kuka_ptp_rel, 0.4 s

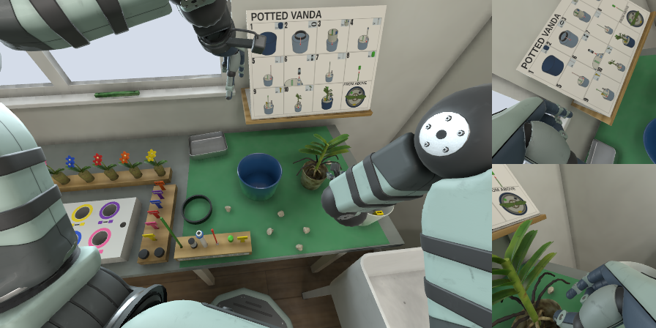R joints 131 -10 19 125 45 44 115, 542 -154 948, 69 44 -57, 48 -87 -9, 10, tips 13 23 104, 13 55 105, 5 37 62, -8 34 56. L joints 152 22 53 89 64 -24 -26, 541 153 1203, 0 0 -100, -100 0 0, 61, tips 13 11 103, 13 -89 104, 5 -37 62, -8 -34 55. Torso joints 718. Base. Head 15 51. Camera 128 19 1445, 60 16 -78, 25 -97 0

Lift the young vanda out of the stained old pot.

R: PTP_REL {A1 -8.49, A2 0.10, A3 3.79, A4 -9.50, A5 7.14, A6 -1.44, A7 4.36}
R: GRIP(10.4)
L: PTP_REL {A1 0.10, A2 0.05, A3 0.08, A4 0.24, A5 0.05, A6 0.07, A7 0.14}
